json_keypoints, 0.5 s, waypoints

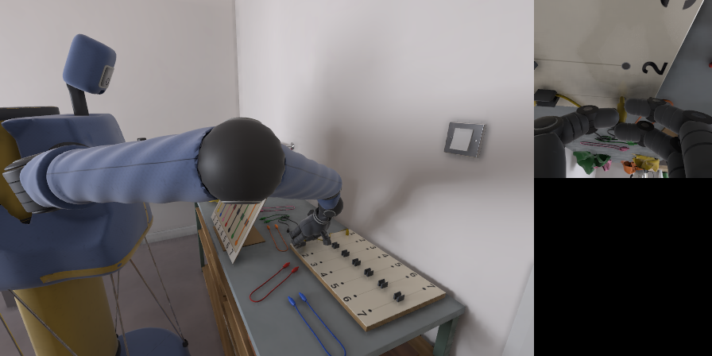R 773 -48 43, -14 57 -81, -97 -26 -1, 0, tips 0 -17 158, 15 11 160, -15 1 153. Base. Camera 519 -889 566, 13 95 -29, 99 -14 -1
{"arm": {"points": [790.1, -116.3, 139.6, 783.0, -45.0, 42.8, 763.7, -50.1, 42.5], "thumb": [0.0, -16.6, 157.5], "index": [15.2, 10.9, 159.6], "middle": [-15.2, 0.6, 152.7]}, "base": [0.0, 0.0, 0.000]}

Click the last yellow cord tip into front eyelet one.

{"arm": {"points": [790.7, -116.6, 132.0, 782.6, -45.8, 34.9, 763.2, -50.9, 34.9], "thumb": [0.0, -13.5, 157.2], "index": [15.2, 8.3, 158.8], "middle": [-15.2, 3.8, 159.0]}, "base": [0.0, 0.2, 0.000]}
